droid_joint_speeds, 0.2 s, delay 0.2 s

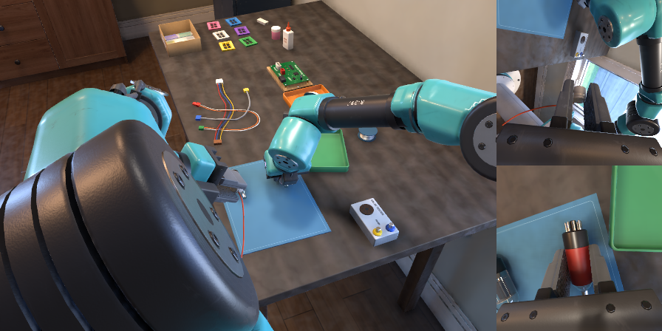R joints -11 72 52 129 -41 56, 845 -20 25, 49 -13 -86, -26 -97 0, 27. L joints 0 39 83 38 61 -16, 667 165 227, 4 -79 -61, 6 -61 79, 17. Camera 222 302 708, 68 -26 -69, -39 -92 -4

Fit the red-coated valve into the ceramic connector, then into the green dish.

[-0.05, -0.23, 0.23, 0.18, 0.02, 0.35, 1.00, 0.00, 0.00, 0.00, 0.00, 0.00, 0.00, 1.00]
